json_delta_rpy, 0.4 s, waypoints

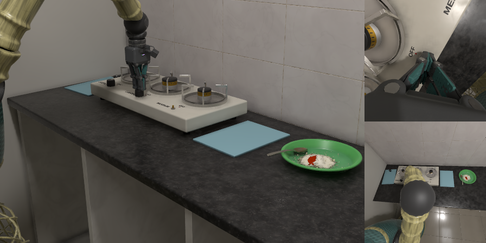R 665 -165 114, -1 0 -100, -99 -11 1, 0. Base. Camera -346 -1612 597, 61 72 -34, 76 -65 -2

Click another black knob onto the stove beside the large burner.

{"arm": {"position": {"x": 0.0, "y": 0.0, "z": -17.4}, "rotation": {"roll": 0.0, "pitch": 0.1, "yaw": 0.0}}}
